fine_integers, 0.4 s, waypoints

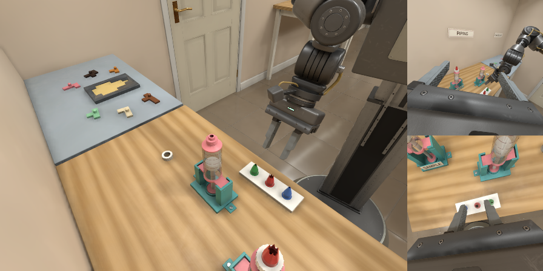R 523 -219 153, 41 -7 -91, -17 -99 0, 40. L 472 136 458, 53 -84 -7, -84 -53 -9, 110. Base. Camera 903 -94 536, -54 -52 -67, -66 75 -6
52316,-21916,15312,30212,-2501,6561,4012,47154,13639,45840,16561,-10126,16228,11000,0,0,0

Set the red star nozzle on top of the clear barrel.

51750,-21420,3582,30328,-2027,6785,4012,47100,13678,45868,16551,-10126,16233,11000,-2,0,3
